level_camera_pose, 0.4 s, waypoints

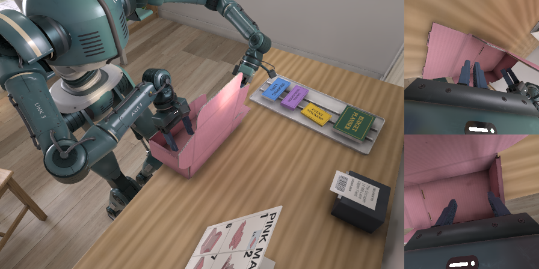R -61 664 570, 29 94 -19, -57 0 -82, 70. L 118 671 765, -39 77 -50, -25 -61 -75, 9. Base. Camera 744, 0 75 66, 100 0 0
R485666392529594481443500418070 L529668441461577450475439425009 B500500500

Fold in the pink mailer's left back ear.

R486682395529594481443501418070 L537674439451569446457428446000
